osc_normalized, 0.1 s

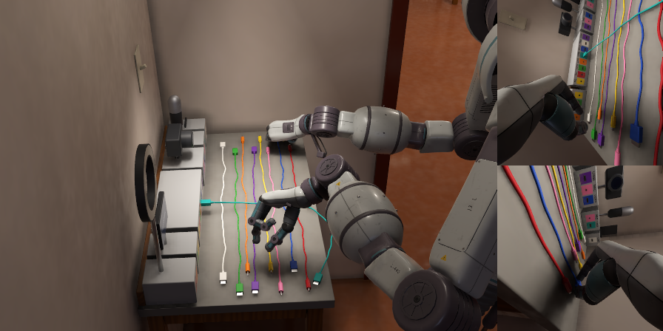R 618 -398 17, 27 -70 -66, 96 24 13, 2, tips 18 42 153, 24 74 155, 9 54 81. L 552 203 96, 33 55 -77, -90 44 -7, 8, tips 21 -38 153, 23 -78 155, 9 -54 93. Base. Camera 327 1274 1084, 19 -80 -57, -98 -21 -4

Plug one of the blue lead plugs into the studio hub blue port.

[-0.003, 0.017, 0.045, 0.000, 0.000, 0.000, 1.00, -0.005, -0.027, 0.009, -0.005, 0.023, 0.012, 0.000, 0.000, 0.000, 0.000, 0.000, 0.000, 0.000, 0.000, 0.000, 0.87, 0.000, 0.000, 0.000, 0.000, 0.000, 0.000, 0.000, 0.000, 0.000, 0.000, 0.000, 0.000]
